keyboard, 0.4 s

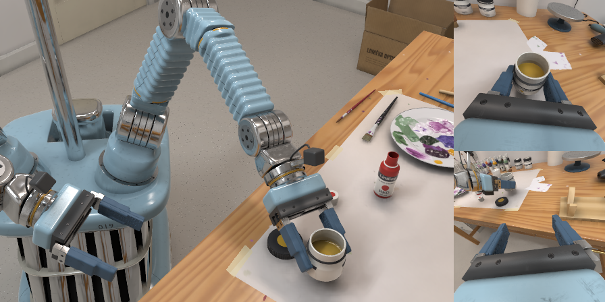R -161 610 488, 90 34 -26, -28 0 -96, 90. L 149 631 486, 38 44 -81, -90 0 -43, 60. Camera 683, 0 65 76, 100 0 0

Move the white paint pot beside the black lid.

L> a24 r2 w3 q1 x10
